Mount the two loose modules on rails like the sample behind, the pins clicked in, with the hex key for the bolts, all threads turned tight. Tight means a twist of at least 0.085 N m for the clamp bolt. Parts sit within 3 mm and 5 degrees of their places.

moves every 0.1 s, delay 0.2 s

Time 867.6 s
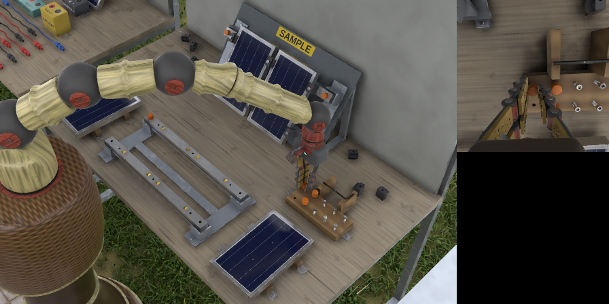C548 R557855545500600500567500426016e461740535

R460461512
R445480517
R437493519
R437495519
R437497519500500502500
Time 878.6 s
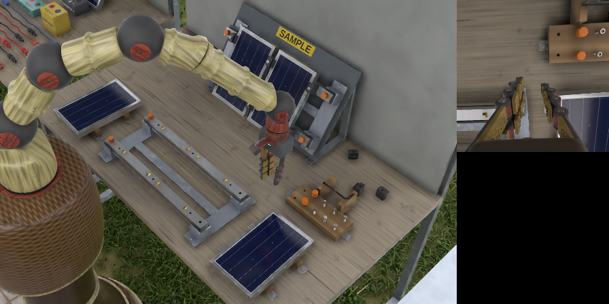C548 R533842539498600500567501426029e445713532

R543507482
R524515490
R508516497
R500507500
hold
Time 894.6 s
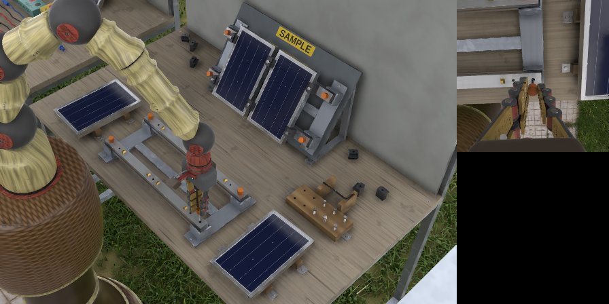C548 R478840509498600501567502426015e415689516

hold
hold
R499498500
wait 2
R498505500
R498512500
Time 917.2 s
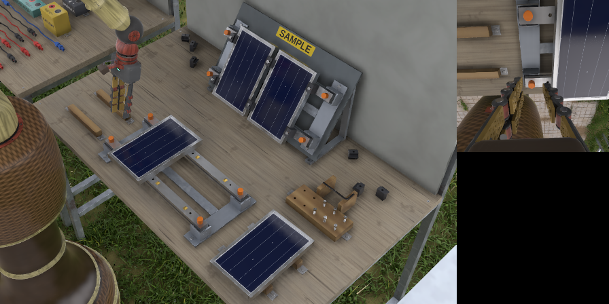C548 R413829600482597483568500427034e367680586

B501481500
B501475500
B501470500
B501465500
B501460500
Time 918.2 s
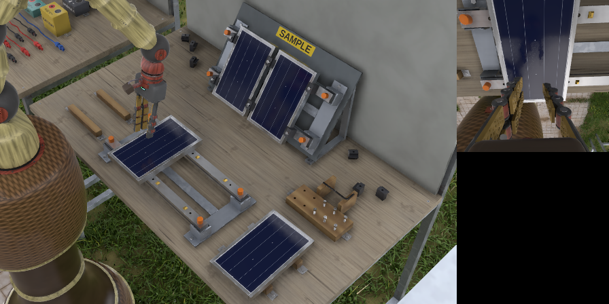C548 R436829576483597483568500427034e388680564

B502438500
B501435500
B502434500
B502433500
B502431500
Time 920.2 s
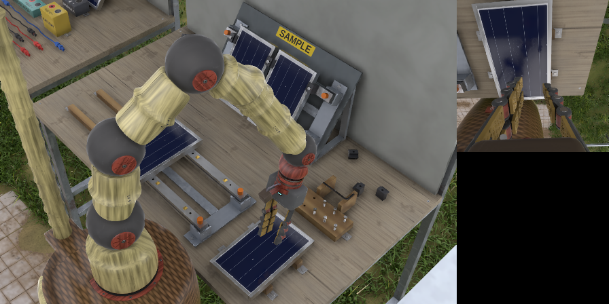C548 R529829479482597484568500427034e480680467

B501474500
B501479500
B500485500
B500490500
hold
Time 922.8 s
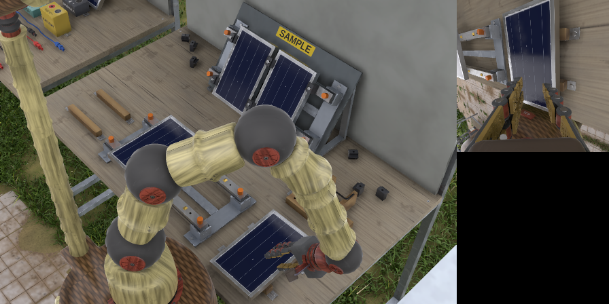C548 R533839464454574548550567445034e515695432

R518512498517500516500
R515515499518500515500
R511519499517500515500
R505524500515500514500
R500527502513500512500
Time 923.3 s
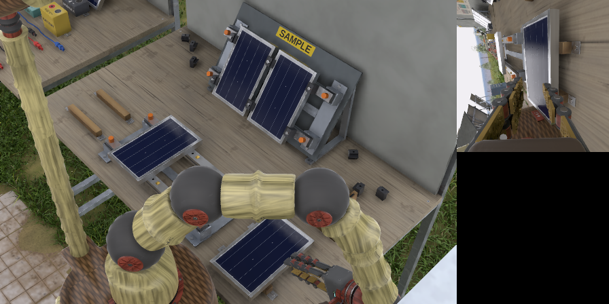C548 R544845462435538566526592472034e540726422

R496526503508501507500
R495523503503501502500
R497512502
hold
R499499500
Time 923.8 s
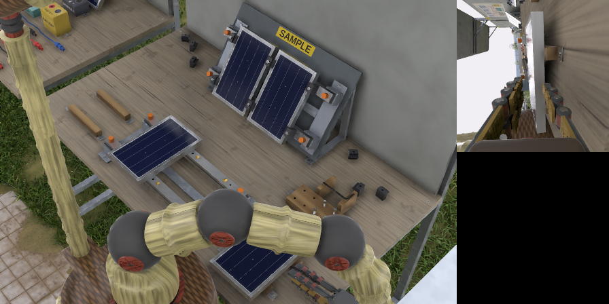C548 R545858463431513571509599490034e550755420

hold
R498499501
R494502505
R489504510
R487504512500499500500
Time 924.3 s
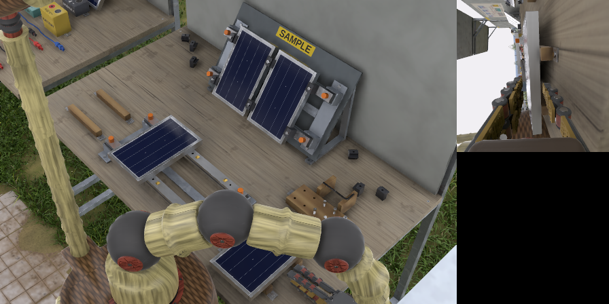C548 R545860463431514571510599490034e550756420

R487503511
R488501510
R489499509
R490498509
R490499509
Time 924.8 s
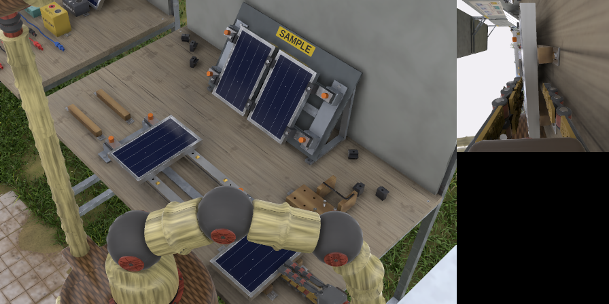C548 R539863469430513570509599490034e550756424

R493499506
hold
hold
R499498499500500500466
hold
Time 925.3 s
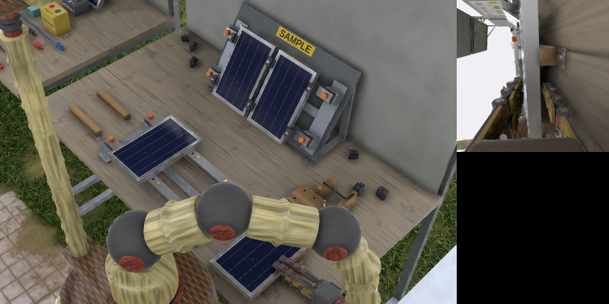C548 R536863472430514570510599490034e549755426

hold
hold
hold
hold
hold
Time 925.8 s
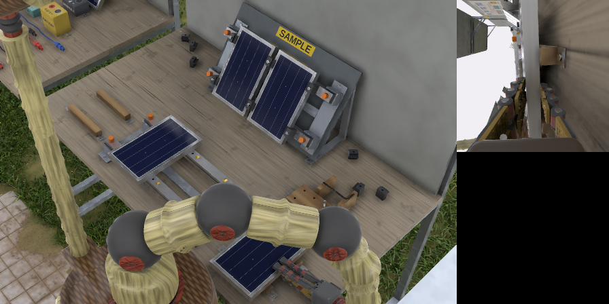C548 R536863472430513570509599490023e549755426

hold
hold
hold
R499499500499500499500
R499498500
R499492500503500503500
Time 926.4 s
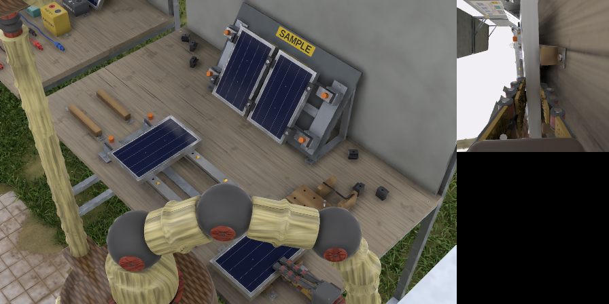C548 R536863472430513570509599491022e549756426

R499484500506500506500
R499476500507500507500
R498467502507500507500
R491464509505500505500
R482466518
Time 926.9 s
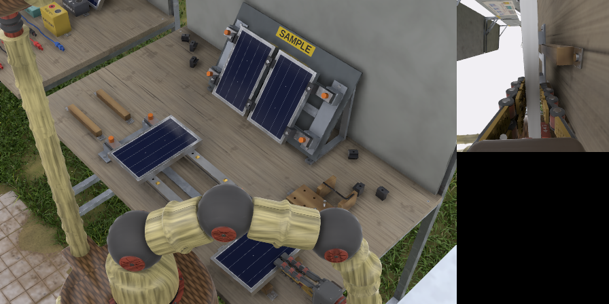C548 R536856472429502571502600498021e550756426

R474477527502501501500
R469489533
R467497536
R467499536501500502500
R466499536
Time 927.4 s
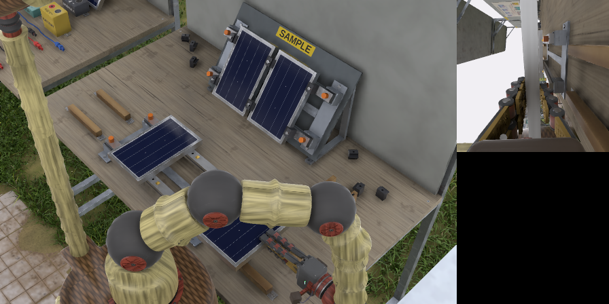C548 R524845485431499572500600501021e546745433

R465498536
R465498536501500501500
R466499536
R467498536501501501500
R466499535
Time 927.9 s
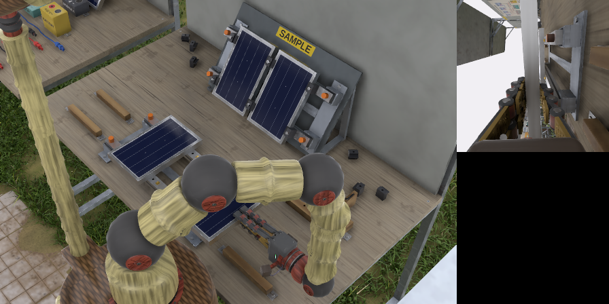C548 R507845505431499572499600500021e542742451

R466499535
R466499535
R468502534
R471505530501500501500
R481512518
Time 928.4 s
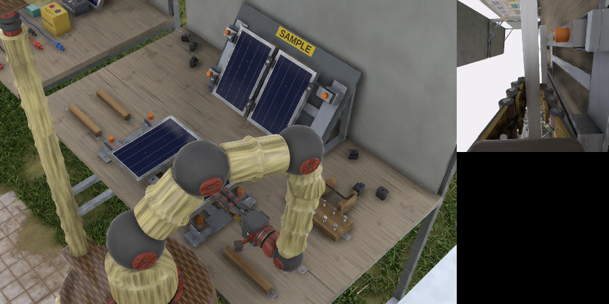C548 R489845525432499573499600500021e534742471

R491516506e502524514
R498511500e505519507
Re503510503
hold
hold
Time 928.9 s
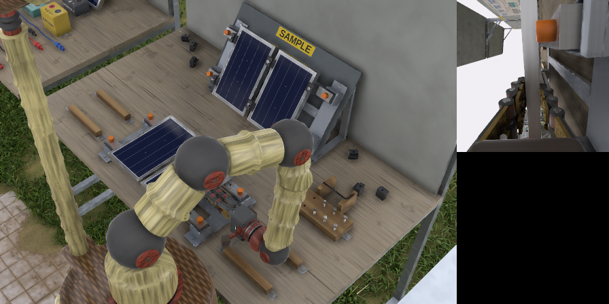C548 R483852532432499573499600500021e530748482

R499499501502500500500
R500500502
R500502502501500500500
R500503500
R500502498
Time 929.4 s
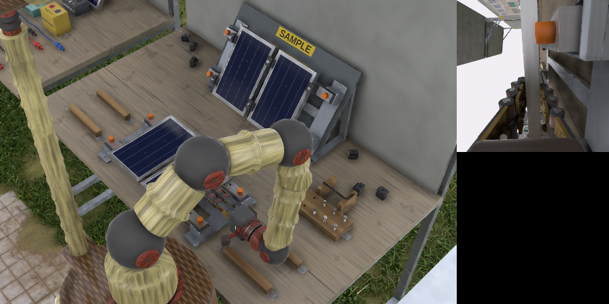C548 R482852533432499573500600501021e530749483

R500501498
R500501498
R500502498
R500501499501501500500
hold
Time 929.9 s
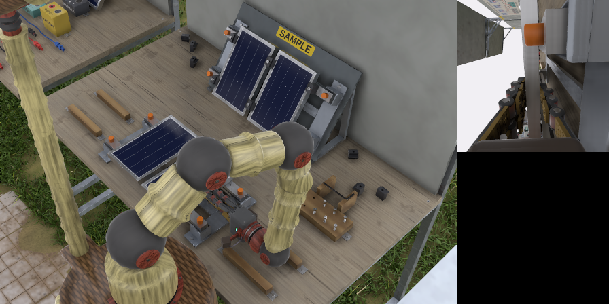C548 R483855533432498573499600502021e531751483

hold
R500500499499500499513
hold
hold
hold
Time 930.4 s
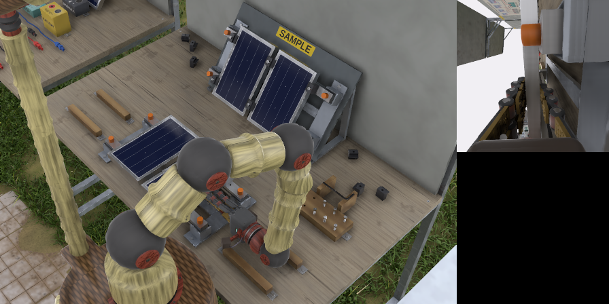C548 R483855533432498573499600502021e531752483

hold
hold
R503498495
R510498488
R515495482
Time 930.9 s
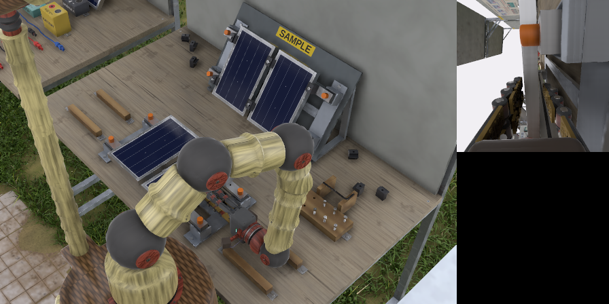C548 R483855533432499573500600501034e531752483

R516490481
R512482484498500498500
R505474490495499496500
R501474495490498492500
R498481497484497488500
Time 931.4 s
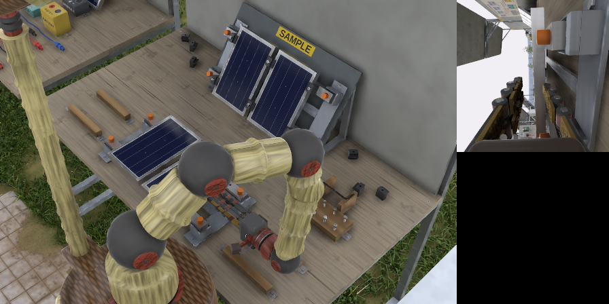C548 R490850524432502574502600499034e535747473

R498487498480497486500
R498489498479497485500
R499489497480497485500
R498490497480496486500
R498490497479496486500
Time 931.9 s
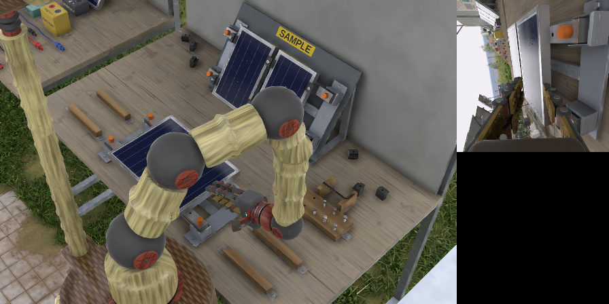C548 R490842523435541564526591468034e521714470

R497489497479496486500
R497489496479496486500
R497489496479497486500
R497489496479497486500
R497489496479496486500
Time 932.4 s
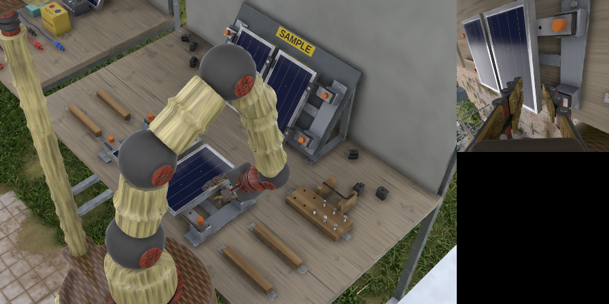C548 R488837522448577537550562439034e496689471

R497489496479496486500
R496489495479497486500
R497490495479497487500
R497490495480497488500
R498492496485498491500
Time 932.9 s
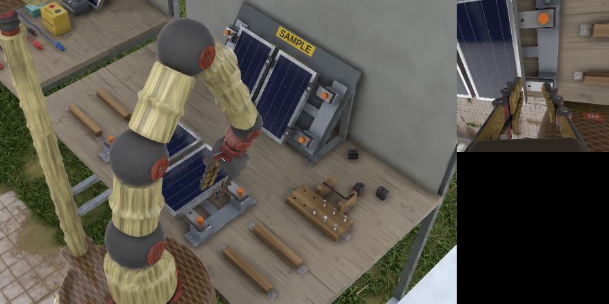C548 R487831520471596500565520426034e477677474

hold
R500499497498500499500
R501499497500500500500
hold
R506499501500501500516
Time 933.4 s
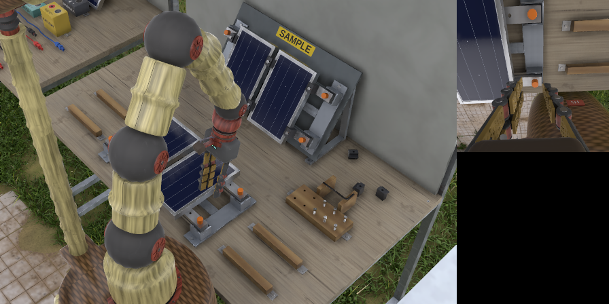C548 R486829520482597483568500426034e471676479

R518501505500503500500
R534503510500506500500
R550504515500508500500
R558505518500509500500
R560505519501510500500
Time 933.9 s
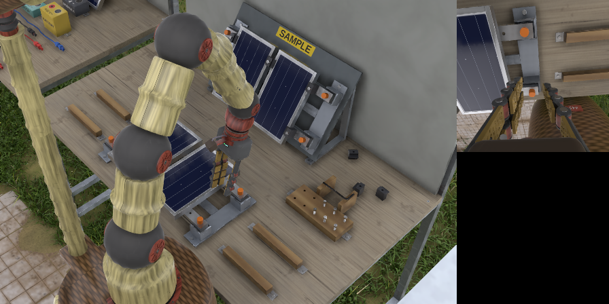C548 R497830523481597484563500422034e476678481

R559505520501510499500
R558505522502510498500
R557505525503510497500
R557505529504510497500
R556506531504510496500
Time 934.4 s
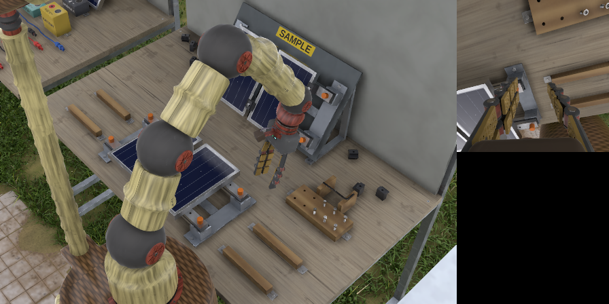C548 R526834534478597488549501413050e494690488

R554506533505510495500
R553505536506510495500
R552504537506510494500
R552504537506511494500
R552505537506511494500
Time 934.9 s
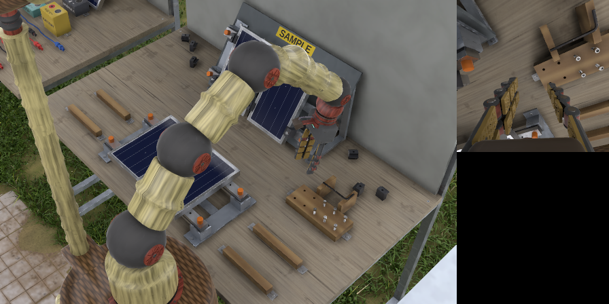C548 R557838552482598499532505405050e509704494

R552505538506510493500
R552505538506510493500
R550507536506510493500
R546512533505510493500
R534517525504507495500
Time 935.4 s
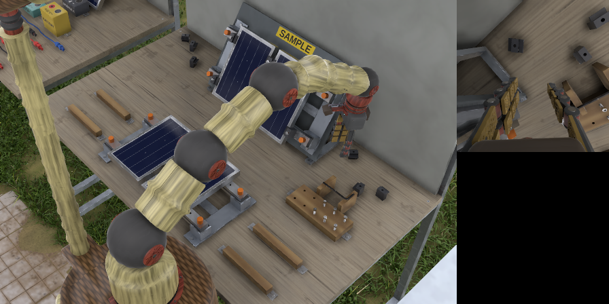C548 R588841574494599511512512401050e521724501

R518521514503504497500
R505518504
R499507500502500498500
hold
hold
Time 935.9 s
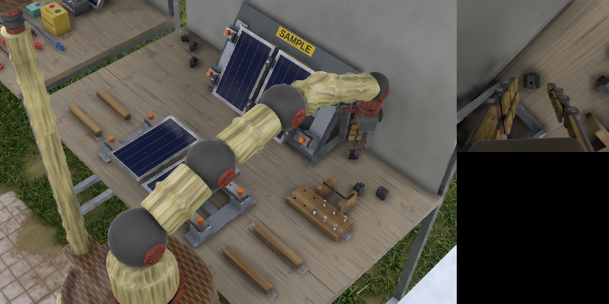C548 R601852583500599516504516401050e527744506

hold
R500505500500502500500
R500510501500504500500
R499515502500504501500
R499517502500504501500
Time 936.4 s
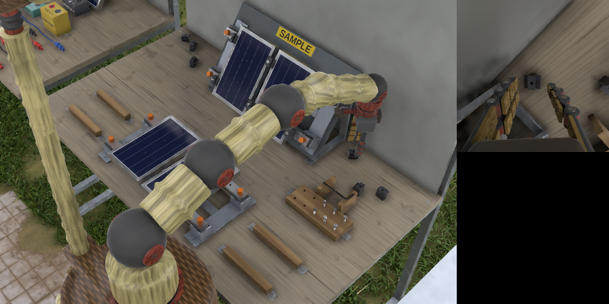C548 R601853584502599516502516401050e527744506

R499518502
R499516501
R500512500
R499508499
R499503499
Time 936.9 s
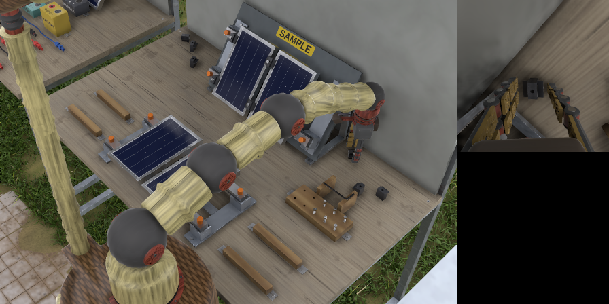C548 R601863586501599516497516401050e528752508

hold
hold
R499498498501500500460
R499498498501500500460
R500498498500500500460
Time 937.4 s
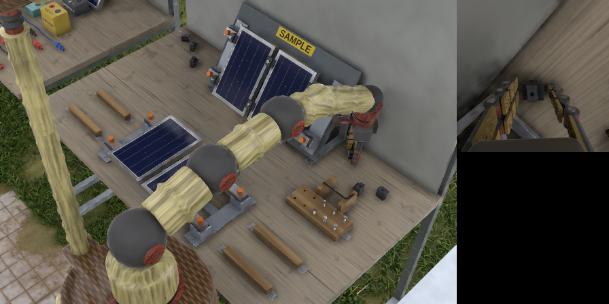C548 R601865586501599516498516401050e528755509

hold
R499498498500500500460
R499497498500500500462
hold
R499498498
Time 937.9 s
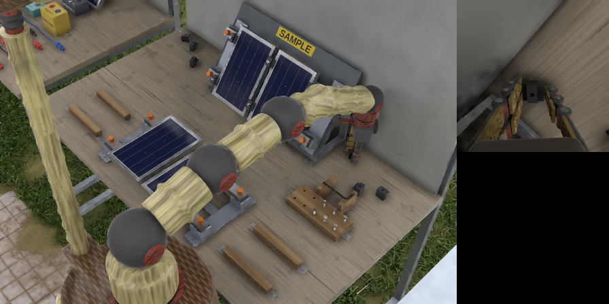C548 R601865586501599516498516401035e528755509

hold
hold
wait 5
R499496497
hold
R499497497
